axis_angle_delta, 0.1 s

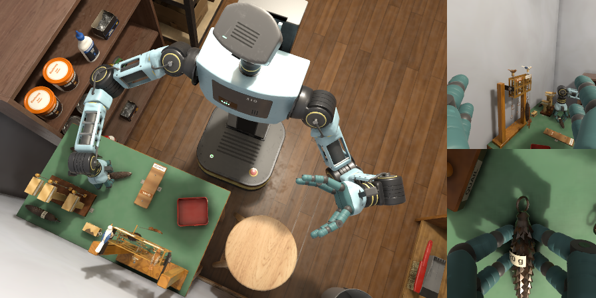R 484 -384 15, 0 0 -100, -87 -49 0, 13, tips 18 -13 130, 19 16 130, -19 18 130, -19 -15 130. L 389 276 437, 55 -82 18, -83 -55 0, 112, tips 19 66 131, 19 -66 131, -19 -66 131, -19 66 131. Base. Camera 555 115 1237, -26 -11 -96, -37 93 0

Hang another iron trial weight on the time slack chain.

right position: 0.0 0.0 0.3; rotation: -0.80 -0.22 -0.56 0.2; gripper: 0.0; thumb: 0.0 2.9 -1.8; index: 0.0 -4.3 -3.3; middle: 0.0 -4.4 -3.2; ring: 0.0 4.3 -3.4
left position: 0.0 0.0 0.0
base: 0.0 0.0 0.0
